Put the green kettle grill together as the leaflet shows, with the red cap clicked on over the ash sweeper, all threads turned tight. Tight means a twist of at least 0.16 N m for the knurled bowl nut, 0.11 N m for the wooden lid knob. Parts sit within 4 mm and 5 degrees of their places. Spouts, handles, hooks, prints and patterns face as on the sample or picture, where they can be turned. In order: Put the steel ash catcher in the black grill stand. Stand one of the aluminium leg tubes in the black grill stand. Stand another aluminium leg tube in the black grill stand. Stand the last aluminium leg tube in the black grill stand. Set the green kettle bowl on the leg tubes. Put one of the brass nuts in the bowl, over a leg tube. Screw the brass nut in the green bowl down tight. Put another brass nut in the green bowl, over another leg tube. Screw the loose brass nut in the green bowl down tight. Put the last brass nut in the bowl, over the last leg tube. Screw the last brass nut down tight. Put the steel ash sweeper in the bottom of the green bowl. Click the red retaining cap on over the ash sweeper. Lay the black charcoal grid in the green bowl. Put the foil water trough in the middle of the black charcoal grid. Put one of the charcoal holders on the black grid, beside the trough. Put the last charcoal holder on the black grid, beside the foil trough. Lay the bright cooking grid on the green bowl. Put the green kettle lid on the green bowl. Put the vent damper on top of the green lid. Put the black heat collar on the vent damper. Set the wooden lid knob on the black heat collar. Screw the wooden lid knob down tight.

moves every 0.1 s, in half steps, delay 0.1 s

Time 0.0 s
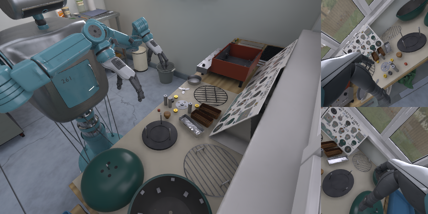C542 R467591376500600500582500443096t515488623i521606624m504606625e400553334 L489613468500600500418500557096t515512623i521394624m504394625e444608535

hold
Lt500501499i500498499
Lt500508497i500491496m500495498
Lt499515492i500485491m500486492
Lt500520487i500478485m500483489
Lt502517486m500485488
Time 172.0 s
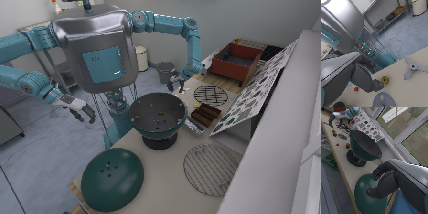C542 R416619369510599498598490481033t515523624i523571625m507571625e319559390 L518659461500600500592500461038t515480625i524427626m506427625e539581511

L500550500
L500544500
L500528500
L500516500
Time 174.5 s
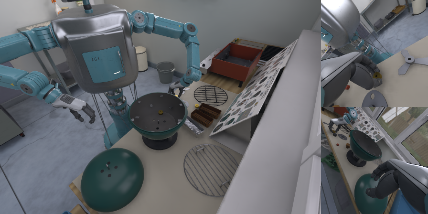C542 R416619369510599498598490481033t515523624i523571625m507571625e319559390 L518668461500600500592500461017t515470624i524438626m506437625e538586508

L500494500
L501482496
L501462487500492500500t502482494i498511496m499508497
L499442478500482500500
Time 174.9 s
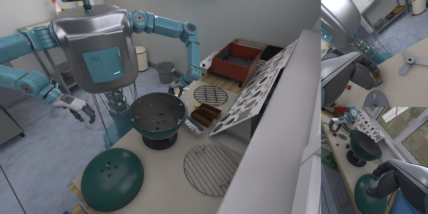C542 R416619369510599498598490481033t515523624i523571625m507571625e319559390 L518665460501600500593500462017t515470624i524438626m506437625e538584509

L498424464500470500500e508466506
L496412448500460502500t502481494
L496410435500452502500i498511496
L494414430500446500500m500508496
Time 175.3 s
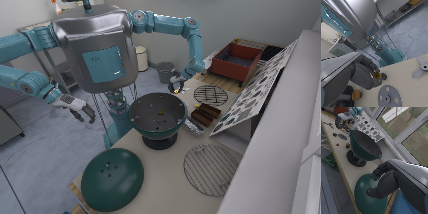C542 R416619369510599498598490481033t515523624i523571625m507571625e319559390 L517650452500600501599500484016t515470624i524438626m506437625e539579510

L494416430500442500500
L492418430500440500500
L492422430498440500500
L492426428498440500500
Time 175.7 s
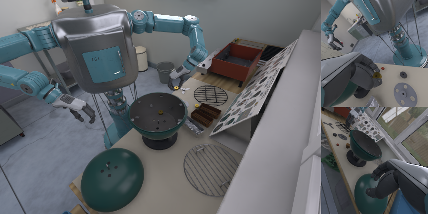C542 R416619369510599498598490481033t515523624i523571625m507571625e319559390 L516632437501600501597499526016t515470624i525439625m506438625e540575509

L492434428500440502500
L489440427500440502500
L487452423500440500500
L483466418498438500500
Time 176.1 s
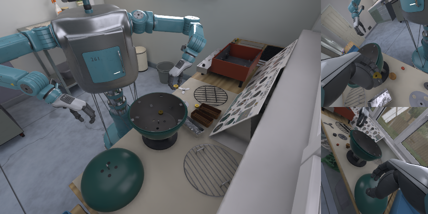C542 R416619369510599498598490481033t515523624i523571625m507571625e319559390 L513618419500600501573499568016t515470624i525439625m506438624e541574503

L480486414498438500500e499506449
L480504410500440500500e496510437
L479522406500442500500
L479538406500442500500
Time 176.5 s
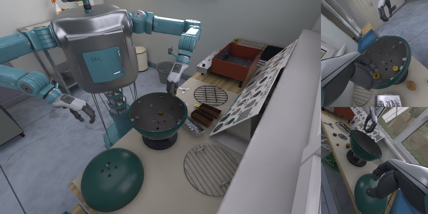C542 R416619369510600498598490481033t515523624i523571625m507571625e319559389 L509617401500600501538499592016t515470624i525439625m506438624e540577490

L480550410498446500500
L483556416498450498500
L486558427500458498500
L488556439500464500500
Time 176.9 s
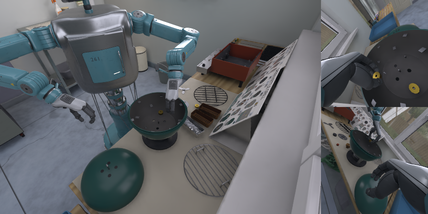C542 R416619369510599498598490481033t515523624i523571625m507571625e319559390 L505628383499600500504500600016t515470624i525439625m506438624e534584475

L492546455500474500500
L495536468500482498500
L498524484500490498500
L499512494
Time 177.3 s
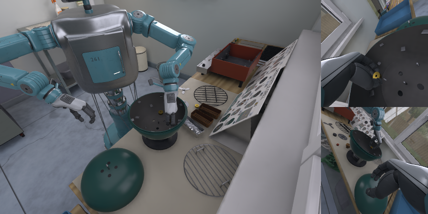C542 R416619369510599498598490481033t515523624i523571625m507571625e319559390 L504634376499600500490500599016t515470624i525439625m506438624e530588468

L500504498500498500500
L500502500
hold
hold
hold
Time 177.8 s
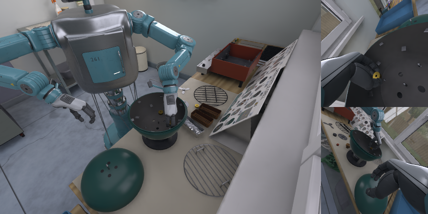C542 R416619369510599498598490481033t515523624i523571625m507571625e319559390 L504636375500600500488500599016t515470624i525439625m506438624e529589467

hold
L500504500
L500512500
L500520498
L500528498502500502500
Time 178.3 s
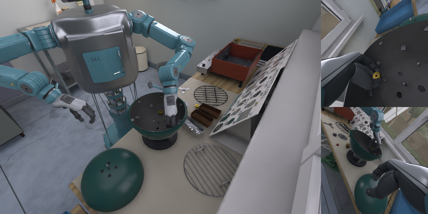C542 R416619369510599498598490481033t515523624i523571625m507571625e319559390 L504638375500600500488500599016t515470624i525439625m506438624e529590467

L500530500
L500528500
L500520500
L500514500
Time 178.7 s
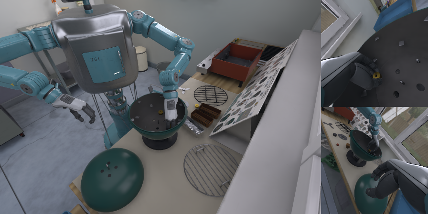C542 R416619369510599498598490481033t515523624i523571625m507571625e319559390 L504643375499600501488499599016t515470624i525439625m506438624e528592467

L500508500
L500504500
hold
hold
hold
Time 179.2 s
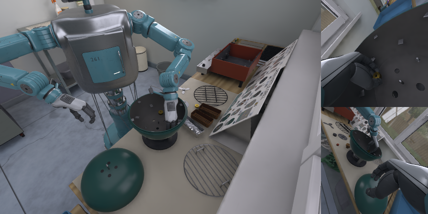C542 R416619369510599498598490481033t515523624i523571625m507571625e319559390 L504644375499600501488499599016t515470624i525439625m506438624e527592467

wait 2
L500500502500536500500e509480504
L501502506500570500500t502480493i497511496m500507497
L501502506500584500500
L503502503500586500500
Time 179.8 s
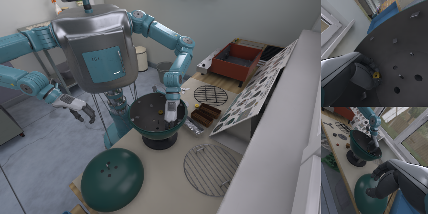C542 R416619368510599498598490481033t515523624i523571625m507571625e319559390 L504644375499600501520499598016t516468624i524438625m506437625e529589467

L502500502500586500500
L502502502500590500500
L502502500502596500500t501484495i498512496
L500500498500576500500t501493498i499506499m500504499
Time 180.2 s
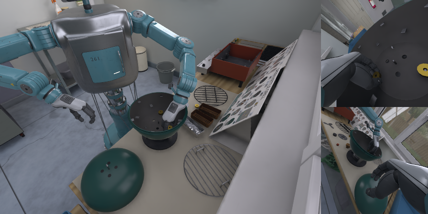C542 R416619369510599498598490481033t515523624i523571625m507571625e319559390 L504644375500600501574499567016t516468624i524438626m506436625e522589457

L498500498498544500500t500501500i500499500m500499500
L498500500497514497500
L498500500496494493500t499501500i500498500m500497500
L500500502496464493500t500501500i500497500m500497500e539500544
